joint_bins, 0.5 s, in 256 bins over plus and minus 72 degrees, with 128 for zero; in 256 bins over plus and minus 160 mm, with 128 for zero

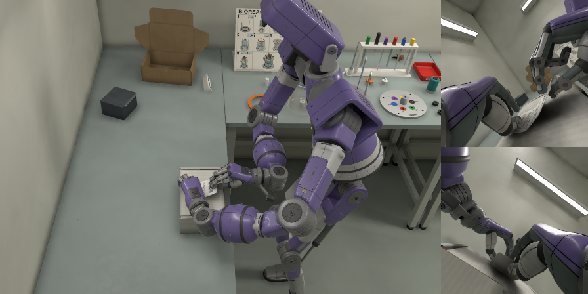R joints 45 4 -93 93 110 96 -89, 398 102 914, 84 -6 -53, 53 -4 85, 0, tips 15 39 124, 23 54 124, 7 53 125, -10 43 56. L joints 61 48 -68 78 -19 47 68, 484 95 898, 17 -68 -72, -17 70 -70, 9, tips 16 -41 122, 21 -64 125, 4 -64 126, -12 -65 122. Torso joints 480. Base. Camera 579 1244 2137, -13 -73 -67, -99 13 4

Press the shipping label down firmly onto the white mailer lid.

128 128 128 128 128 128 128 57 128 118 128 128 134 129 128 136 128 128 127 132 128 128 128 128 128 128 128 98 127 137 128 128 128 128 128 128 128 128 128 128 128 128 128 128
